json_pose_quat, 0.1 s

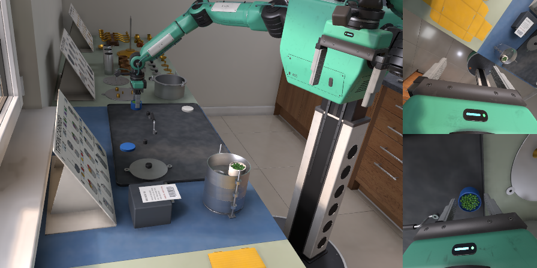R 374 -783 796, 0 0 -100, -32 -95 0, 67. L 531 330 1287, 0 0 -100, 0 -100 0, 110. Base. Camera 1168 691 1504, -57 -68 -46, -80 60 10
{"right": {"position": [0.374, -0.783, 0.796], "rotation": [0.001, 0.987, -0.163, -0.001], "gripper": 0.067}, "left": {"position": [0.531, 0.330, 1.287], "rotation": [0.002, 1.000, 0.000, 0.000], "gripper": 0.110}, "base": [0.000, 0.000, 0.000]}

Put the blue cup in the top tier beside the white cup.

{"right": {"rotation": [0.000, 0.987, -0.163, 0.001]}, "left": {"position": [0.532, 0.330, 1.287]}}
